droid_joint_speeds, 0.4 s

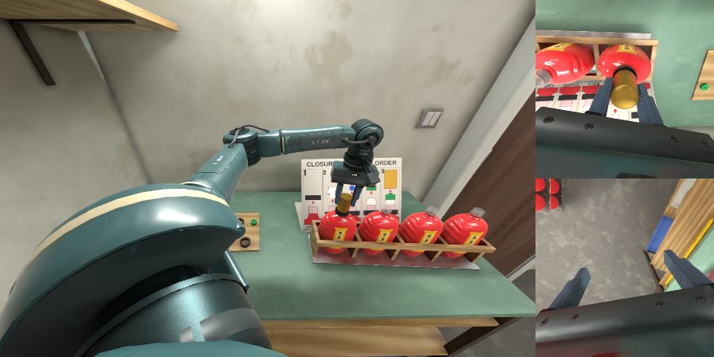R joints -23 125 34 115 -59 83 -140, 377 -299 343, 0 0 -100, 0 100 0, 110. L joints 89 51 -82 88 -91 97 -101, 512 293 239, 0 0 -100, -67 74 0, 35. Torso joints 440. Base. Head 56 32. Camera 79 74 589, 47 70 -54, 83 -56 0

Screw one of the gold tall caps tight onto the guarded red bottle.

[0.00, 0.00, 0.00, 0.00, 0.00, 0.00, 0.00, 0.00, -0.02, -0.01, 0.02, -0.01, -0.01, 0.03, -2.06, 0.72, 0.000, 0.000, 0.000, 0.000, 0.00, 0.00]
